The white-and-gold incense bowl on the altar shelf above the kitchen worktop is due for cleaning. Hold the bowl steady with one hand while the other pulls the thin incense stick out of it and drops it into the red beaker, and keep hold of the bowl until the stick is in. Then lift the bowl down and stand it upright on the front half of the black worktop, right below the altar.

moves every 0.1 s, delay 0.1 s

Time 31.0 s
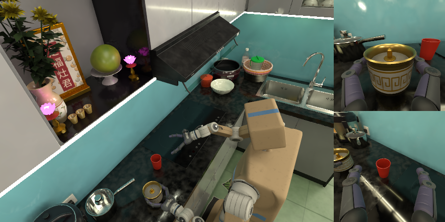C539 R489754477408537492492500600126t500426646i500574647e603757495 L459779404423505563563500577101t500560647i500443647e546767315

hold
hold
L502497500
hold
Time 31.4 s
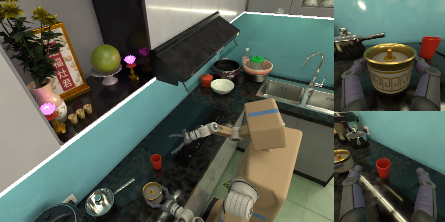C539 R489754477408537492492500600126t500426646i500574647e603757495 L459780404423505563564500577101t500560647i500443647e547768315

hold
L501497501
L500497501
L500497501
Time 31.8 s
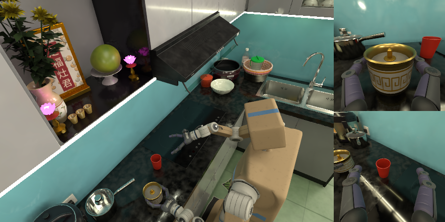C539 R489754477408537492492500600126t500426646i500574647e603757495 L459780405423505563563500577101t500560647i500443647e547768315

hold
hold
hold
L502498500
L502501500
